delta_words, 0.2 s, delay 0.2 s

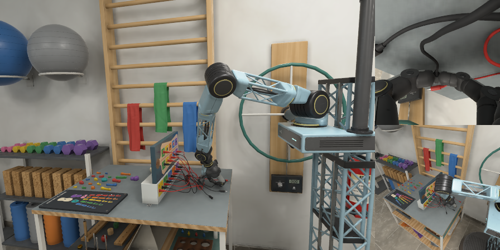R 158 577 1382, 29 85 44, -72 -11 69, 5, tips 0 -17 157, 30 114 166, 0 11 160, -30 113 166. Camera 1394, -1 15 99, 100 4 0

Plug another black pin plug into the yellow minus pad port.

R up 5 tipaway 0 close 5t500502500i500496502m500497498r500498501
